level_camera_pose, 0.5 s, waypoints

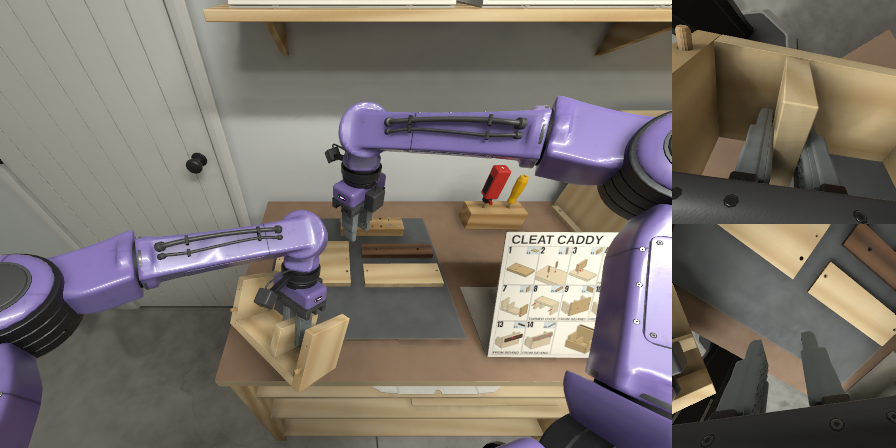R 43 387 401, 0 100 0, 70 0 71, 32. L -78 514 237, -11 92 -38, -75 18 64, 22. Base. Head -15 43. Camera 655, 0 68 73, 100 0 0
R511597350500600500570500571032 L480629309489592462425518564022 B500500500 E500500

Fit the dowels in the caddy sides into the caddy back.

L485624307536567435407532482000
